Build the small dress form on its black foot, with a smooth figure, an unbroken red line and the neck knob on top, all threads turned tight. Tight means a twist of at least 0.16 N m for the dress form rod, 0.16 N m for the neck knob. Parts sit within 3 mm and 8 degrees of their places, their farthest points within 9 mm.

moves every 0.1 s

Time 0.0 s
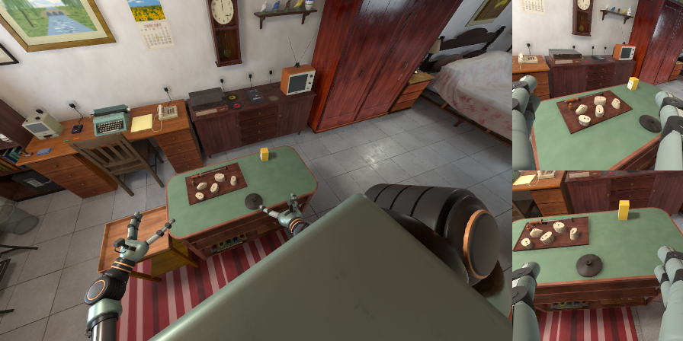C552 R520665337470550581594503533126t500425646i512574647m488574647e578610233 L398657316520507598598492480126t500575645i512426647m488426647e428630200 E468553

R497501502 L500502502
E509500
E531500
E564499
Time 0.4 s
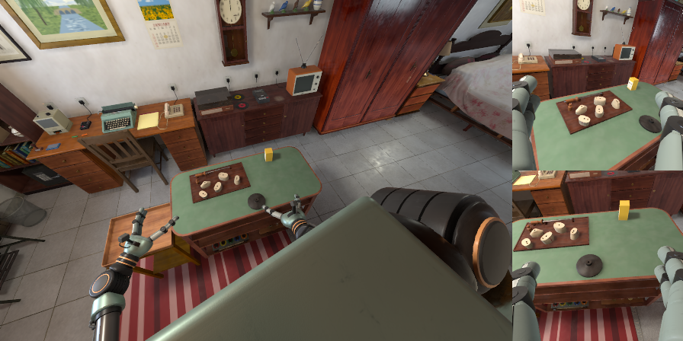C552 R523665337473550582595503530126t500425646i512574647m488574647e578610230 L401657319524507597597492477126t500575645i512426647m488426647e427630203 E470553

E599498
R498500502 E628498
E645498
L499502502 E649498
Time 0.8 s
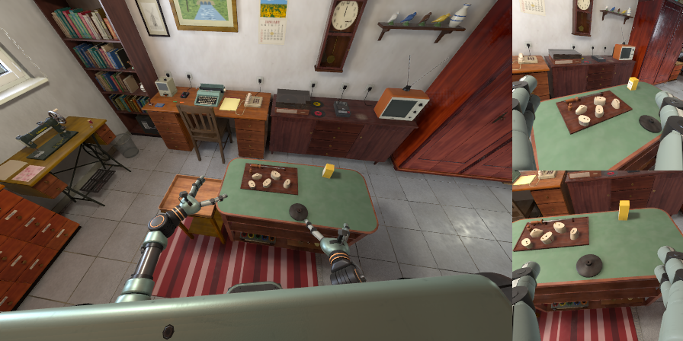C551 R573666308519550585597503476126t500425646i512574647m488574647e565610189 L460657356570507571571492430126t500575645i512426647m488426647e421630244 E501552

E638498
E615498
E582499
hold
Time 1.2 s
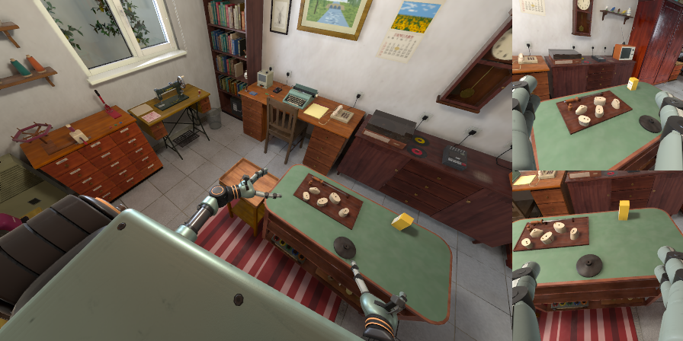C551 R598666269553550569578503437126t500425646i512574647m488574647e540610165 L515657361594507534535492407126t500575645i512426647m488426647e433630275 E526552

R500501503
hold
hold
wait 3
B500500499
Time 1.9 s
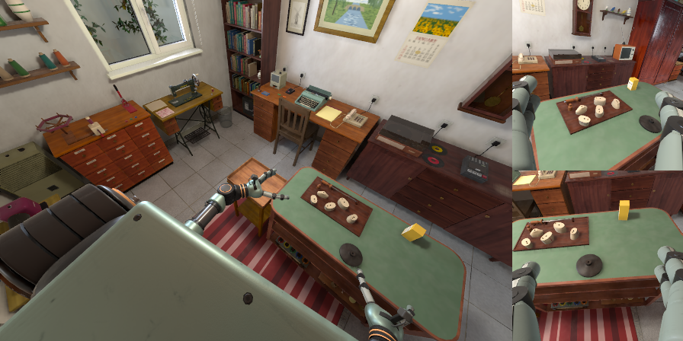C551 R600666262558550565573503432126t500425646i512574647m488574647e535610162 L525657360596507527528492404126t500575645i512426647m488426647e436630280 E530552

B501501494
B501503487
B502506479
B502508471
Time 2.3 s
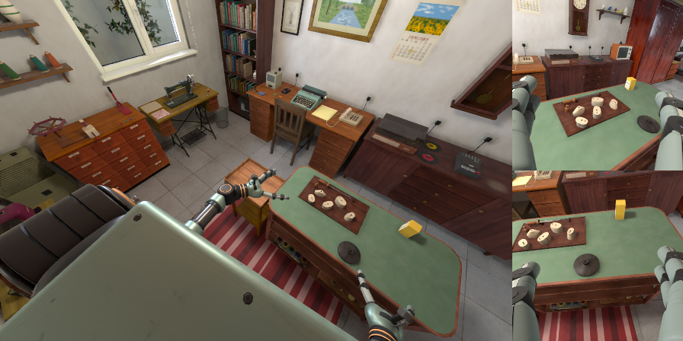C551 R600666262558550565573503432126t500425646i512574647m488574647e534610162 L524657360596507527528493404126t500575645i512426647m488426647e436630281 E530552

B503510463
B504511456
B505512450
B506514443
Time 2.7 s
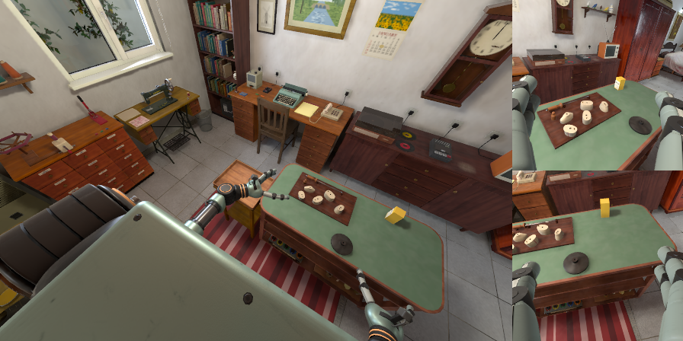C551 R600666262558550565573503432126t500425646i512574647m488574647e535610162 L525657360596507527528492404126t500575645i512426647m488426647e436630280 E530552

L501503502 B506516438
B507517431
B507517428
B508519423
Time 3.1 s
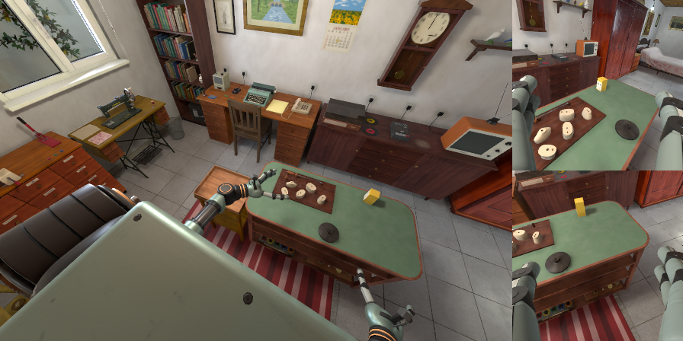C551 R600666262558550565573503432126t500425646i512574647m488574647e533610162 L525657360596507527528492404126t500575645i512426647m488426647e437630282 E530552

B508520419
B509521416
B509521413
B510522412
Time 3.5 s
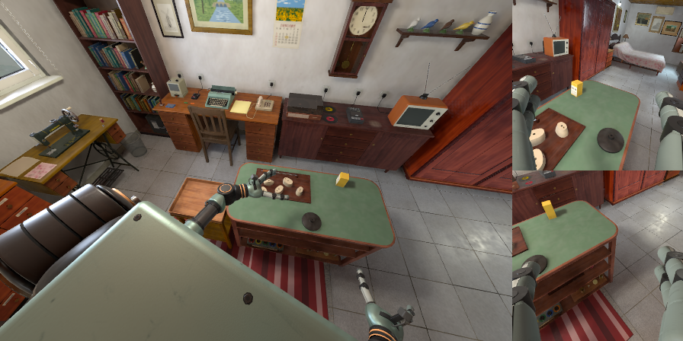C551 R600666262558550565573503432126t500425646i512574647m488574647e535610162 L525657360596507527528492404126t500575645i512426647m488426647e436630280 E530552

B510522411
B509522411
B509522411
B509522413
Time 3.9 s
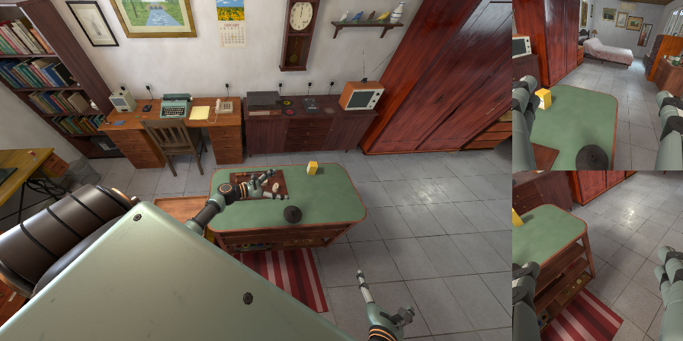C551 R600666262558550565573503432126t500425646i512574647m488574647e535610162 L525657360596507527528492404126t500575645i512426647m488426647e436630280 E530552

B509521413
B511522413
B510520420
B508520424
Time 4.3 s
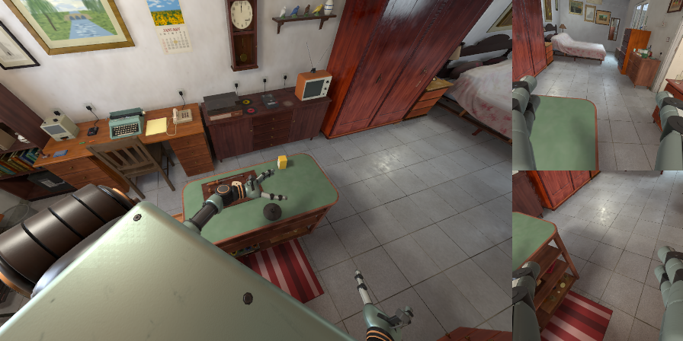C551 R596666261558550565573503432126t500425646i512574647m488574647e525609160 L520657358596507528528493404126t500575645i512426647m488426647e427630278 E530552

B506518430
B506516437
B507515440
R498500503 B506514448
